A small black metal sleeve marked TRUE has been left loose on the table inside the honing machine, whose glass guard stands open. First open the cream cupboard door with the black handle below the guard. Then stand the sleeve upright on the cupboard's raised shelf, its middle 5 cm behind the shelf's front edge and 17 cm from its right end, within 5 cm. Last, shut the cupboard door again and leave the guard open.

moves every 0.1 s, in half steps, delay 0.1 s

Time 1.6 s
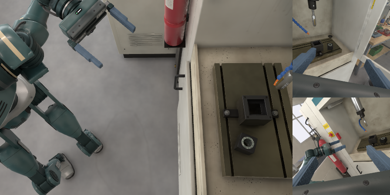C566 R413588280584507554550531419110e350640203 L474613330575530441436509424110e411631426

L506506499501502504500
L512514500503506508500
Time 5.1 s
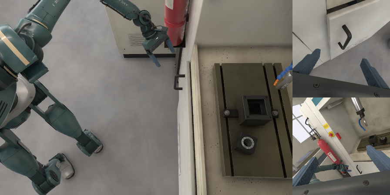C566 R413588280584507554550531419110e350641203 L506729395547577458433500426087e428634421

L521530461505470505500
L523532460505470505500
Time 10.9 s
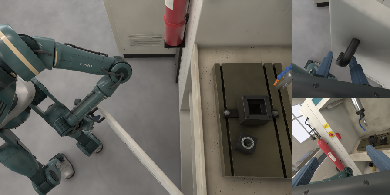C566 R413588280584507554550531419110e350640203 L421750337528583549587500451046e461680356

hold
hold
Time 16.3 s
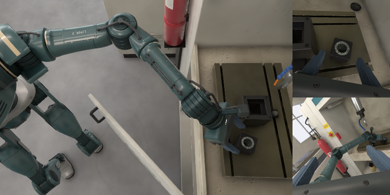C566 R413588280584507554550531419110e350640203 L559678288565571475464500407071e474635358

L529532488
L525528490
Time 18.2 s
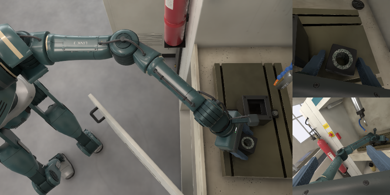C566 R413588280584507554550531419110e350640203 L566686286566571475464500407063e474639349

L500500500500500500460
L500500500500500500460
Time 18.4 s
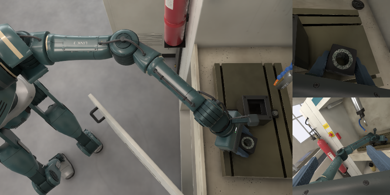C566 R413588280584507554550531419110e350640203 L566686286566571475464500407051e474639349

L500500500500500500490
L494490501500500500490
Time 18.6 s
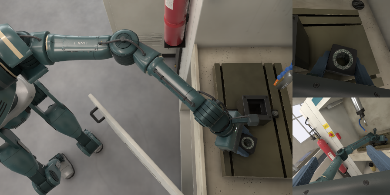C566 R413588280584507554550531419110e350640203 L566686286566571475464500407050e474639349

L481474507500500500490
L461462512
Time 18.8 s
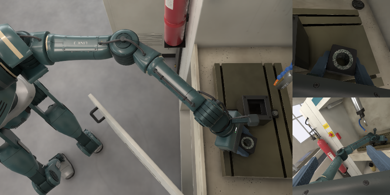C566 R413588280584507554550531419110e350641203 L565685286565572475464500407050e474638352

L436460517
L414474518e489482580
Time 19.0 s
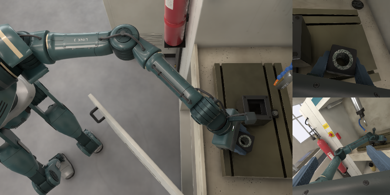C566 R413588280584507554550531419110e350640203 L562682287565571475464500407050e474637355

L400492520e485488581
L394502523e482496575
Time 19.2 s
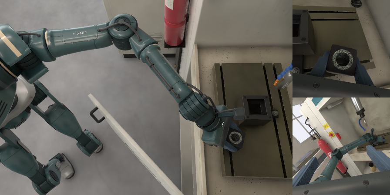C566 R413588280584507554550531419110e350640203 L551680289566571475464500407050e472634367

L392502523
L396504523
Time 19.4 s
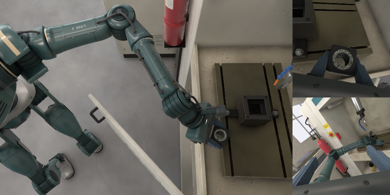C566 R413588280584507554550531419110e350640203 L540681292566571475464500407050e470635375

L400516520500502500500
L419526515
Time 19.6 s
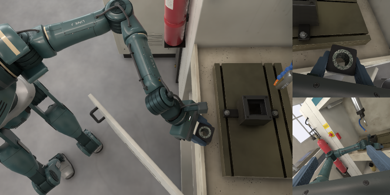C566 R413588280584507554550531419110e350640203 L529682294566571475464500407050e468636380

L443528510500502500500
L469520506
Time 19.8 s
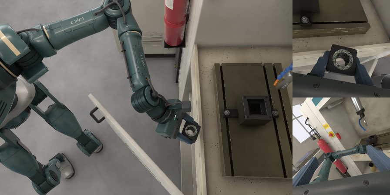C566 R413588280584507554550531419110e350640203 L521685296565571474463500407050e467637383

L486508502
R498500500
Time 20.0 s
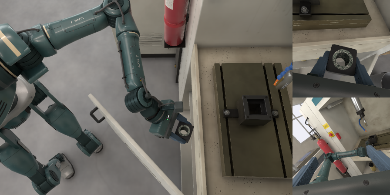C566 R413588280584507554550531419110e350640203 L518687297565571474463500407050e466637383

hold
hold
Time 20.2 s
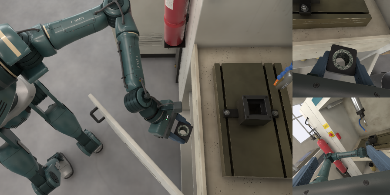C566 R413588280584507554550531419110e350640203 L518687296565571474463500407050e466637383

hold
L498496500
R498504500 L498500500
R498514500e502516500 L498510500e498510502
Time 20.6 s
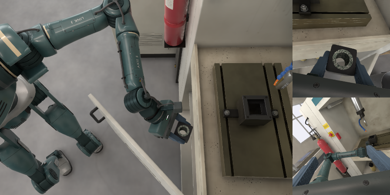C566 R413588280584507554550531419110e350641203 L518687296565571474463500407050e466637383

R500524500e502526502 L500522500e500522500
R500534500e502534502 L500530500e498536502
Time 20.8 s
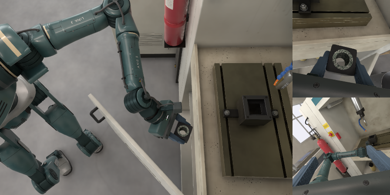C566 R413589280584507554550531419110e350642203 L518688296565571474463500407050e467638383

R498540500e500540500 L500536500e498542502
R498552500e498552500 L498548502e498550502
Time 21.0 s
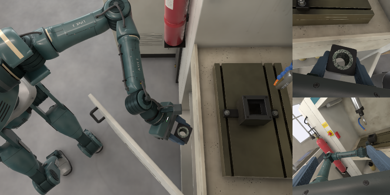C566 R413593280584507554550531419110e350645203 L518692296565571474463500407050e467641383

R500554500e496552499 L498550500e500546502
R500544500e498542498 L498540500e500536502
